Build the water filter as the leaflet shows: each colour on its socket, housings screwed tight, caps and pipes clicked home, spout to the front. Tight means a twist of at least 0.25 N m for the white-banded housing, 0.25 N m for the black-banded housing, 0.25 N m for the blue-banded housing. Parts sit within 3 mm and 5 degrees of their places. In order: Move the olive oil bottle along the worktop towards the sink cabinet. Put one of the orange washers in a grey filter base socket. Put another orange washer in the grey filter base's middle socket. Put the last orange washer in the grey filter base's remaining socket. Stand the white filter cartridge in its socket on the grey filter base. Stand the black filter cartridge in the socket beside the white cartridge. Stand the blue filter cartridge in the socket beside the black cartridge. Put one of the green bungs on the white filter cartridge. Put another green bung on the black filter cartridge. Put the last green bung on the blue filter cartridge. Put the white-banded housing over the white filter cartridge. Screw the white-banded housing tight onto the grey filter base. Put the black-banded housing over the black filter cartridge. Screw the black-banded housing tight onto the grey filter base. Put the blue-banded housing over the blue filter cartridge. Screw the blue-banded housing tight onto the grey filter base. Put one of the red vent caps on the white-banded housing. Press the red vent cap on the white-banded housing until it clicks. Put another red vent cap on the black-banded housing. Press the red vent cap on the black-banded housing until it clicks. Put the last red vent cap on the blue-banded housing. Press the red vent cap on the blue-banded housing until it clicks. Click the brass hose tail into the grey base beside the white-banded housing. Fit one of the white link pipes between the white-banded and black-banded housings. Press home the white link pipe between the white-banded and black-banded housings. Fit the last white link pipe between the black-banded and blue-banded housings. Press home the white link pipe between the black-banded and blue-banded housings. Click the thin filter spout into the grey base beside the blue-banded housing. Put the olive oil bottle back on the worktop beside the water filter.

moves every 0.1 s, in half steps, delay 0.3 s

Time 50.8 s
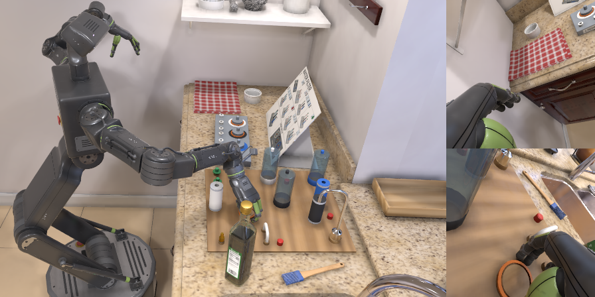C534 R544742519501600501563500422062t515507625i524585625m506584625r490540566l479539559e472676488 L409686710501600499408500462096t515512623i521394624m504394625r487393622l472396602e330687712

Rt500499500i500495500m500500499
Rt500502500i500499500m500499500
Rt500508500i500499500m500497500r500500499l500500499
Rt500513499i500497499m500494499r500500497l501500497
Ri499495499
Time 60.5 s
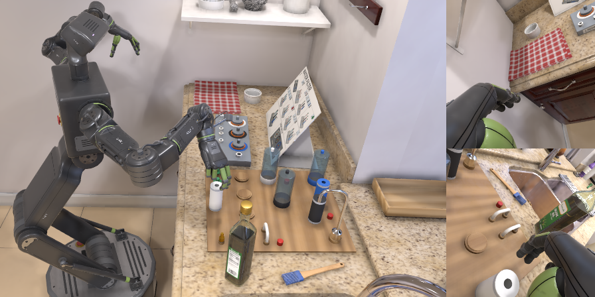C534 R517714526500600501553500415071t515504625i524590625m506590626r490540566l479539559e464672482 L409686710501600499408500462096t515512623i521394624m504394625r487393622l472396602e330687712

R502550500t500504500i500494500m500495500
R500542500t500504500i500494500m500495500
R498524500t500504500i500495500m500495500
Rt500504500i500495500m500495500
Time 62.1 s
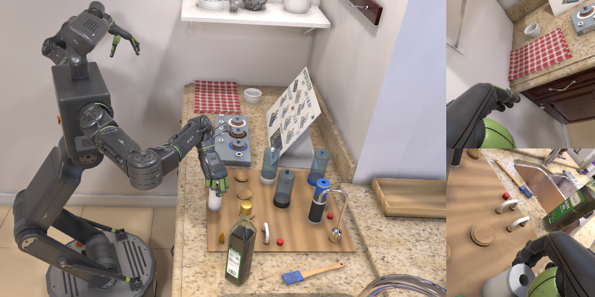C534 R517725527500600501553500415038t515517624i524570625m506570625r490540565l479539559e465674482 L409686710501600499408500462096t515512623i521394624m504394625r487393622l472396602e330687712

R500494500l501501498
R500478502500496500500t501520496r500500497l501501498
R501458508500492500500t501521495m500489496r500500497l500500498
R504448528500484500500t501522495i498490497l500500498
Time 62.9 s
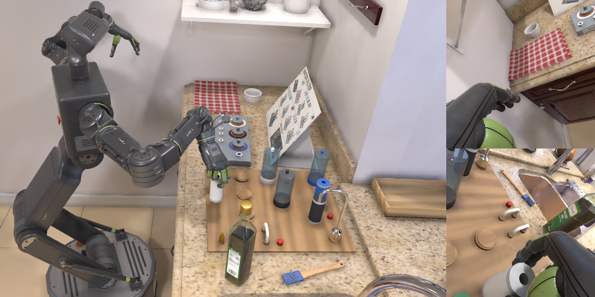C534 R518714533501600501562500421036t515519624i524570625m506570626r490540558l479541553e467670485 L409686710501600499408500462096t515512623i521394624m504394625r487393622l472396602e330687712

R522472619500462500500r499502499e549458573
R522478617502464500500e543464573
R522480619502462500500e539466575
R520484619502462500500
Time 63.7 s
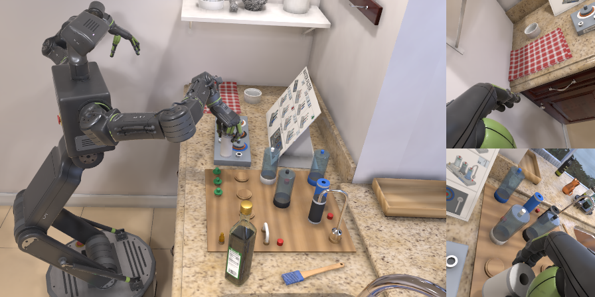C534 R527703584500600501594500466036t515519624i524569625m506569626r490542556l478542551e486654517 L409686711501600499408500462096t515512623i521394624m504394625r487393622l472396602e330687711

R522492617502462500500e516498585
R522494617502462498500e514506585
R522494617502462498500e510510588
R524498617502462498500e506514592
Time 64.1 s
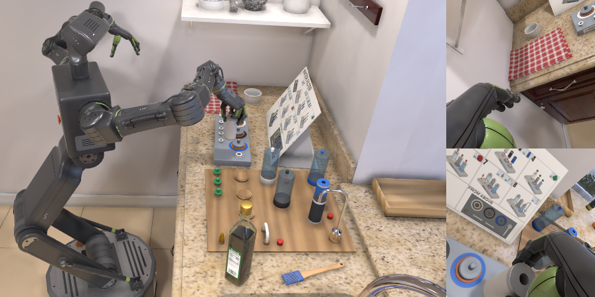C534 R532701611499600501600501494036t515519624i524570625m506569626r490542556l478542551e491652536 L409686711500600499408500462096t515512623i521394624m504394625r487393622l472396602e330687712

R524500617502462498500e501520594
R524502615502464498500e495526599
R522506611502464498500e489532601
R519514597502468498500e485536597
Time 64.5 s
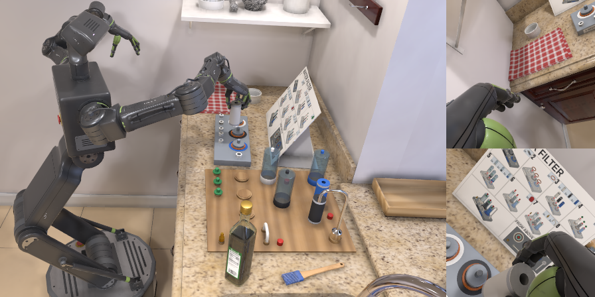C534 R537701637500600501597500523036t515519624i524569625m506569626r490542556l478542551e492655556 L409686711500600499408500462096t515512623i521394624m504394625r487393622l472396602e330687712

R518520581502472498500e480538588
R514524551502480498500
R508526526502486498500
R504516506
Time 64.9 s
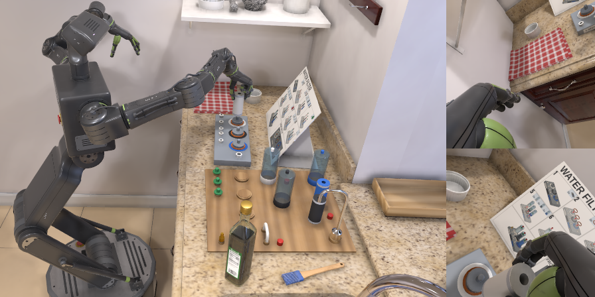C534 R540704660500600500589500546036t515519624i524569625m506569626r490542556l478542551e488662577 L409686711501600499408500462096t515512623i521394624m504394625r487393622l472396602e330687712

hold
hold
hold
hold
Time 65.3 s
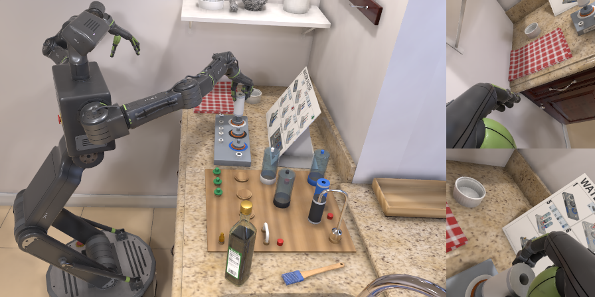C534 R542708664500600501586499552036t515519624i524569625m506569626r490542556l478542551e488666581 L409686711501600499408500462096t515512623i521394624m504394625r487393622l472396602e330687712

hold
R500496494
hold
R498496494
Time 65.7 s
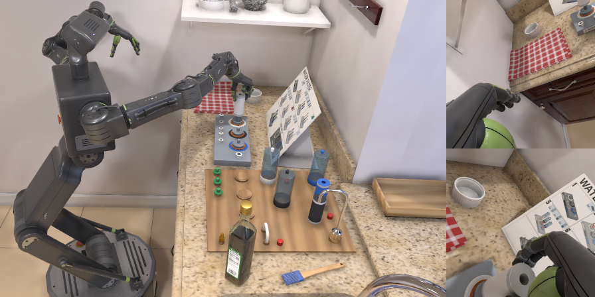C534 R542708664500600501586499552036t515519624i524569625m506569626r490542556l478542551e488666581 L409686711501600499408500462096t515512623i521394624m504394625r487393622l472396602e330687712

hold
hold
hold
R498500498500498500500
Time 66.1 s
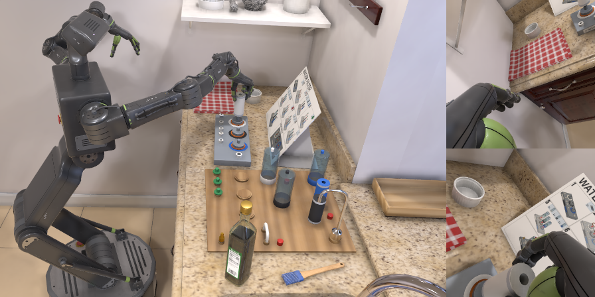C534 R542708664501600501586499552036t515519624i524569625m506569626r490542556l478542551e488666580 L409686711501600499408500462096t515512623i521394624m504394625r487393622l472396602e330687712

R496504498498498500500
R494508498498498500500
R496508496
R498508496
R498508496
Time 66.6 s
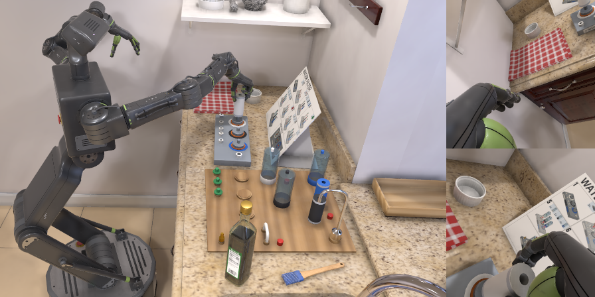C534 R541709664500600500585500553036t515519624i524569625m506569626r490542556l478542551e488666581 L409686711501600499408500462096t515512623i521394624m504394625r487393622l472396602e330687712

R498508496
R500506496
R500508496
R498508496
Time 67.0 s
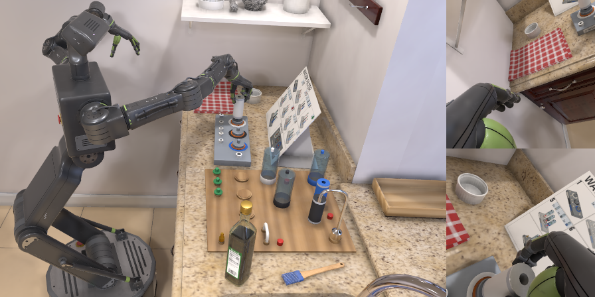C534 R541711664501600500585500553036t515519624i524570625m506569626r490542556l478542551e488667580 L409686711501600499408500462096t515512623i521394624m504394625r487393622l472396602e330687712

R498508498
R500506498
R498506496
R498506496
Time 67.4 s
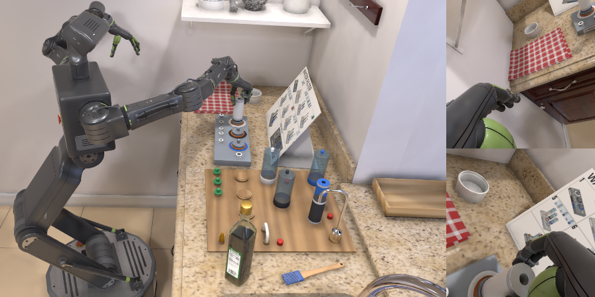C534 R541714664500600500585500553036t515519624i524569625m506569626r490542556l478542551e489668580 L409686711501600499408500462096t515512623i521394624m504394625r487393622l472396602e330687712

R500504496
R498498496
hold
R500498498
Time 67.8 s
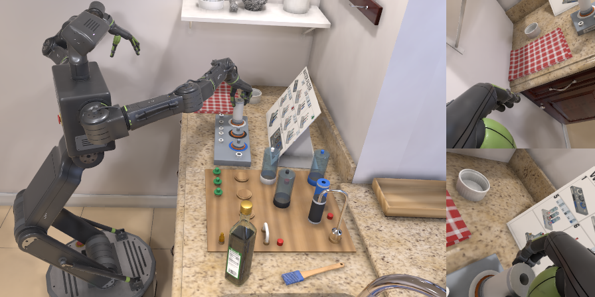C534 R541715664501600500585499553036t515519624i524570625m506570626r490542556l478542551e489669580 L409686711501600499408500462096t515512623i521394624m504394625r487393622l472396602e330687712

hold
hold
hold
Rt501519496i499491498m499490496
Rt500508499i500496500m500496499
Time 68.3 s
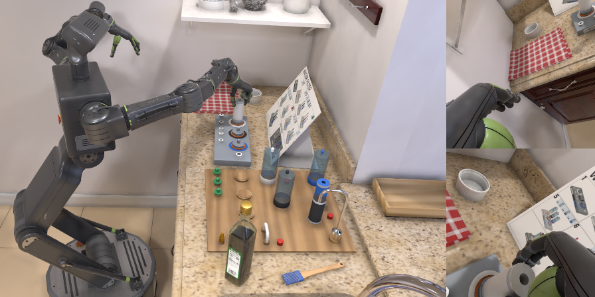C534 R541715664500600500585500553036t515519624i524569625m506569626r490542556l478542551e489669580 L409686711501600499408500462096t515512623i521394624m504394625r487393622l472396602e330687712

Rt500499500i500501500m500501500
Rt500497500i500503500m501503500
Rt500496500i500505500m500505500
Rt500490500i499513500m500514500r500500503l500499502
Rt500493500m500512500r500499504l501497503
Rt500497500i499507500m500507500r501497504l500498505
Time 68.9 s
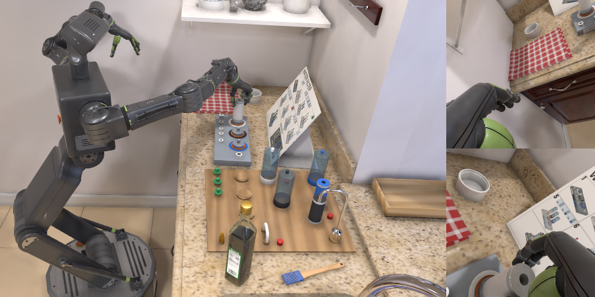C534 R541715664500600500585500553041t515516625i524572625m506572626r490542556l478542551e489669580 L409686711501600499408500462096t515512623i521394624m504394625r487393622l472396602e330687712

R498496496r500499505
Rr500499504l500500502
Rr500500504l501500502
hold
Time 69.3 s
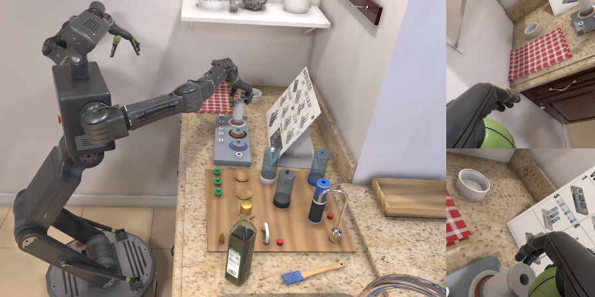C534 R541715664500600500585500553060t515509625i524583625m506584626r490541560l478539555e489669580 L409686711501600499408500462096t515512623i521394624m504394625r487393622l472396602e330687712

R498496498r500500502l501500502
R498484498l500500502
R498466498
R500450496
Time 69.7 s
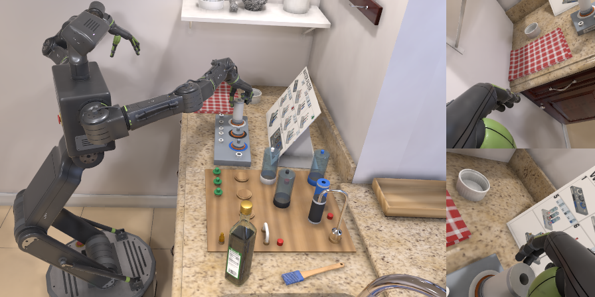C534 R541715664500600500585500553059t515510625i523583626m506584626r490540565l479539558e489669580 L409686711501600499408500462096t515512623i521394624m504394625r487393622l472396602e330687712

R500442496
R498448498
R498458498
R498476496
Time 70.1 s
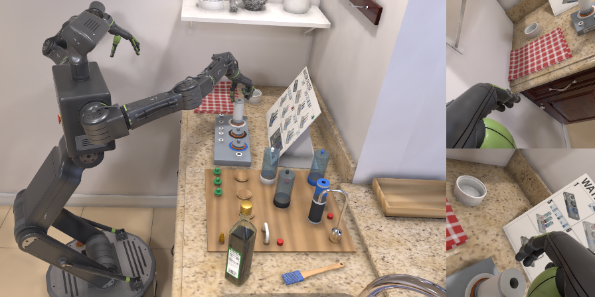C534 R541705664500600500585500553059t515510625i523583626m506584626r490540566l478539560e487665581 L409686711501600499408500462096t515512623i521394624m504394625r487393622l472396602e330687712

hold
R500496496
hold
hold
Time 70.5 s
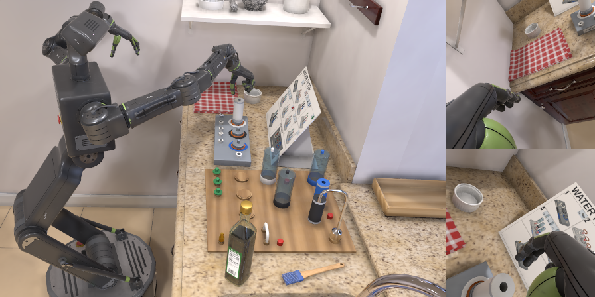C534 R541700664500600500585500553059t515510625i523583626m506584626r490540566l478539560e486663582 L409686711501600499408500462096t515512623i521394624m504394625r487393622l472396602e330687712

B505498508
B516493525
B527489542
R510506498 B533487550
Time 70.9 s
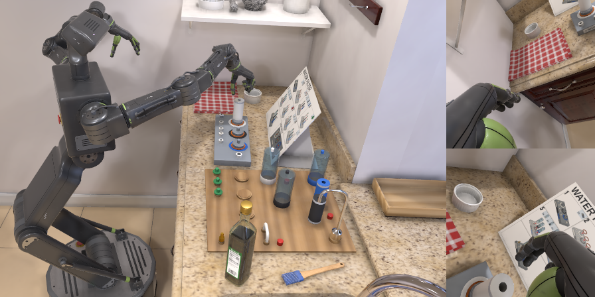C534 R541699665501600500585499553059t515510625i523583626m506584626r490540566l478539560e487663583 L409686711501600499408500461096t515512623i521394624m504394625r487393622l472396602e330687711

B531487546
B522491533
B510496515
hold
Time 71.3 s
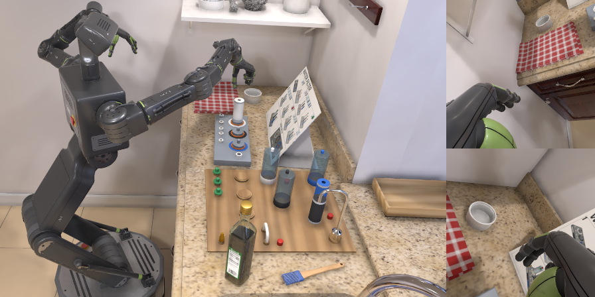C534 R545700685500600500577500564059t515510625i523583626m506584626r490540566l478539560e501663597 L408686713500600499414500449096t515512623i521394624m504394625r487393622l472396602e328687703

hold
hold
hold
hold
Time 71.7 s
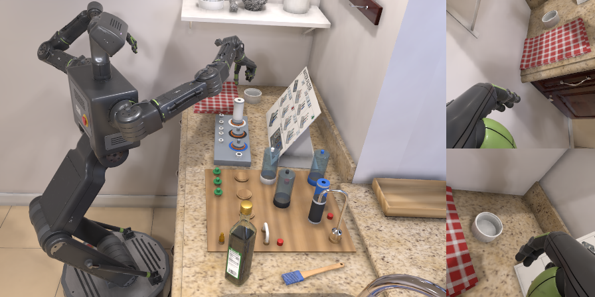C534 R543699690501600500575499566059t515510625i523583626m506584626r490540566l478539560e504662599 L405686713501600499415501447096t515512623i521394624m504394625r487393622l472396602e327687700

hold
hold
hold
hold
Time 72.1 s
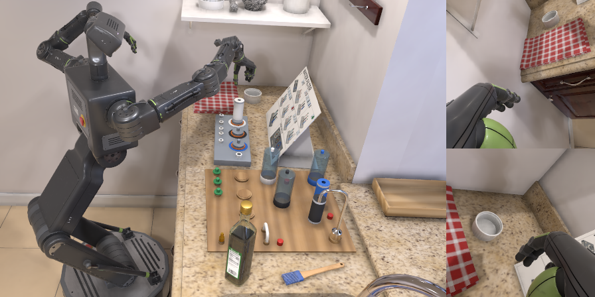C534 R544700689500600500575500566059t515510625i523583626m506584626r490540566l478539560e504663600 L407686714500600499415500447096t515512623i521394624m504394625r487393622l472396602e328687701

R500494476500504500500t500497500i500504500m500504500
R505490450500506500500
R512488423500510500500
R514488401502514500500
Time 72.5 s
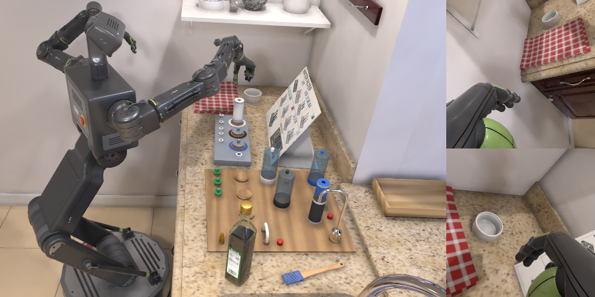C534 R544699688500600500575500566060t515509625i523584626m506585626r490540566l478539560e505662598 L406686714501600499415500447096t515512623i521394624m504394625r487393622l472396602e327687701

R515486387502516500500e539480395
R518486381500516502500e528480396
R520488379498518502500t500499500e520486398
R522488382500518502500e514492399
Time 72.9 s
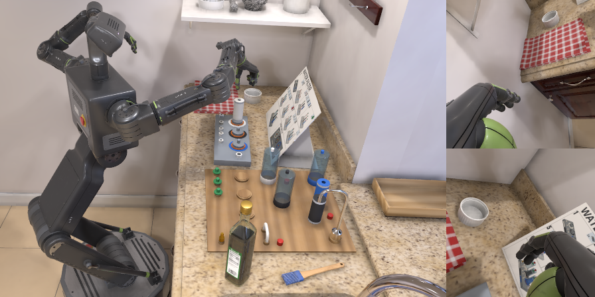C534 R547697668501600501582498558066t515507625i523587626m506588626r490540566l478539560e514659577 L406686713501600499415500447096t515512623i521394624m504394625r487393622l472396602e328687701

R526490382500516502500
R530490380498516502500
R530488380498518500500
R530490382500518500500e491504411
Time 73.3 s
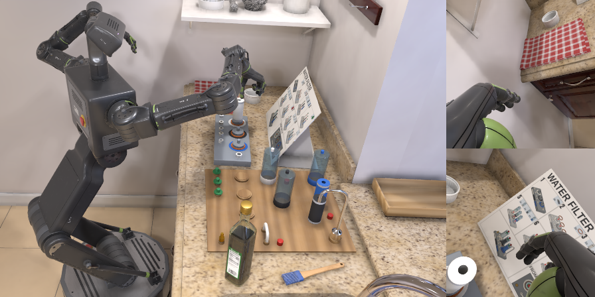C534 R552695643501600501588499547066t515506625i523587626m506588626r490540566l478539560e518657554 L406686714501600499415500447096t515512623i521394624m504394625r487393622l472396602e327687701

R532490383500518502500e485506412
R534490383500516502500e482512418
R534492385500516500500e479516424
R536494385500518500500e477516429
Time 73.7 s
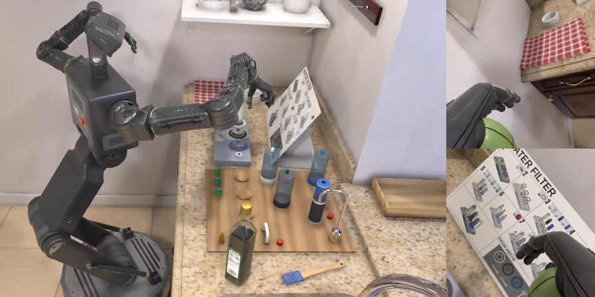C534 R559693617500600501594499534066t515506625i523587626m506588626r490540566l478539560e516658534 L406686713501600499415500447096t515512623i521394624m504394625r487393622l472396602e327687701

R540496383498518500500e476518435
R540496385498518500500e476520441
R541498388500518500500e473518445
R543500388500516500500
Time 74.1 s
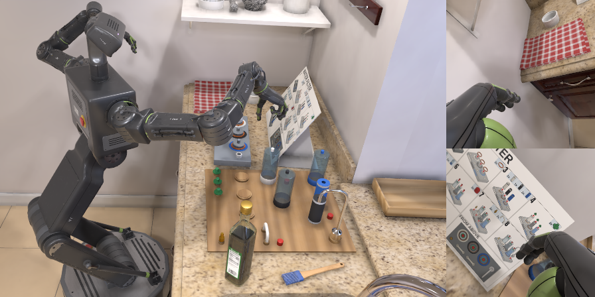C534 R567692591500600501598499522066t515506625i523587626m506588626r490540566l478539560e511662518 L406686713501600499415500447096t515512623i521394624m504394625r487393622l472396602e327687701

R543502388500516500500
R545506388500518500500
R547508392500518500500
R549512392498518500500
